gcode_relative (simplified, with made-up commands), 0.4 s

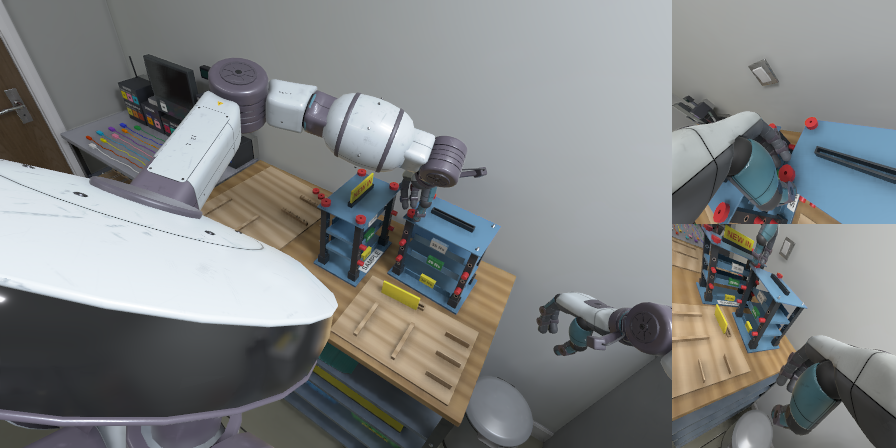R 732 -244 197, 1 0 -100, 67 74 1, 31, tips 22 32 153, 33 84 154, 9 83 154. L 764 189 275, 1 -3 -100, -52 -85 2, 34, tips 21 -31 153, 33 -85 155, 9 -86 155. Base. Camera 68 -180 890, 54 51 -67, 72 -69 5

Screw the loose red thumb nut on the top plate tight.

T1 G91 G1 X0.0 Y0.0 Z0.0 A0.0 B0.0 C0.0 S30.7
T2 G91 G1 X1.2 Y1.2 Z0.4 A0.1 B-0.3 C47.0 S34.4
